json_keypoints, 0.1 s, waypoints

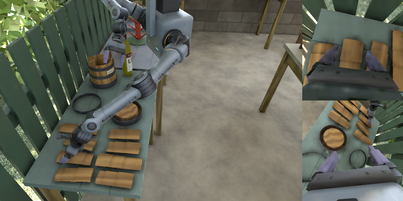R 375 65 320, 41 48 -78, 86 8 51, 94. L 748 384 54, 53 -31 -79, -50 -86 0, 86. Base. Camera 596 1142 970, -30 -69 -66, -92 40 -1
{"right": {"points": [325.5, 7.9, 413.4, 326.1, 60.6, 291.4, 424.1, 69.4, 349.0]}, "left": {"points": [684.5, 420.7, 148.6, 721.5, 337.8, 53.9, 774.8, 429.4, 53.9]}, "base": [0.0, 0.0, 0.000]}

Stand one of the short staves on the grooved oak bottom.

{"right": {"points": [325.5, 8.1, 413.7, 326.1, 60.5, 291.6, 424.2, 69.3, 349.1]}, "left": {"points": [684.5, 420.1, 144.2, 721.1, 337.1, 49.5, 774.6, 428.6, 49.3]}}
